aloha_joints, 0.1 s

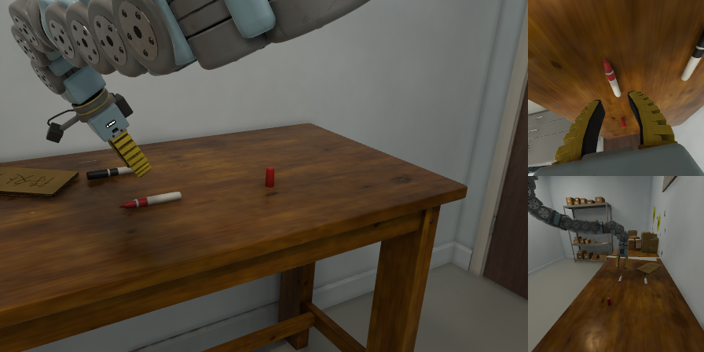R joints -57 21 25 5 -9 -32 99, 723 50 84, 0 -50 -86, 100 0 0, 42. Torso joints 256. Camera -146 342 414, 78 -52 -36, -54 -84 4
[-0.988, 0.361, 0.432, 0.087, -0.155, -0.561, 1.732, 0.46, 0.256]

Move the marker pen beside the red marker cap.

[-1.006, 0.362, 0.444, 0.088, -0.151, -0.564, 1.722, 0.45, 0.234]
